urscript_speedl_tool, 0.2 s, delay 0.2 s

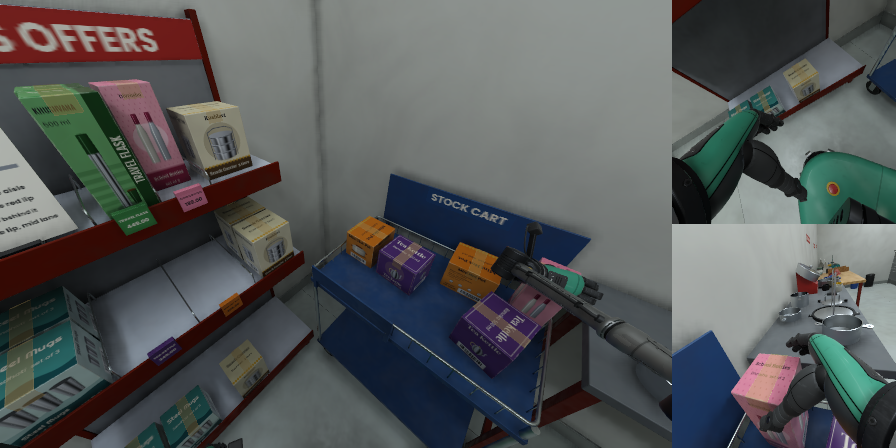R 612 495 394, 61 63 47, 71 -17 -69, 96, tips 15 -18 120, 21 112 121, 4 112 122, -12 113 118, -28 110 98. L -257 802 64, 31 95 -4, 71 -26 -66, 96, tips 15 12 123, 21 -106 124, 4 -106 125, -12 -107 122, -28 -104 102. Base. Head 0 36. Camera 1428, 0 61 79, 100 0 0

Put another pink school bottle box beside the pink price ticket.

speedl(in_tool([-0.008, -0.001, 0.021, 0.00, 0.00, 0.00]), a=5) # right
rq_move(0) # right
set_thumb([0.000, 0.000, 0.000]) # right
set_index([0.000, 0.000, 0.000]) # right
set_middle([0.000, 0.000, 0.000]) # right
set_ring([0.000, 0.000, 0.000]) # right
set_little([0.000, 0.000, 0.000]) # right
speedl(in_tool([0.000, 0.000, 0.000, 0.00, 0.00, 0.00]), a=5) # left
rq_move(0) # left
set_thumb([0.000, 0.000, 0.000]) # left
set_index([0.000, 0.000, 0.000]) # left
set_middle([0.000, 0.000, 0.000]) # left
set_ring([0.000, 0.000, 0.000]) # left
set_little([0.000, 0.000, 0.000]) # left
set_base([0.000, 0.000, 0.00])
set_head([0.00, 0.00])
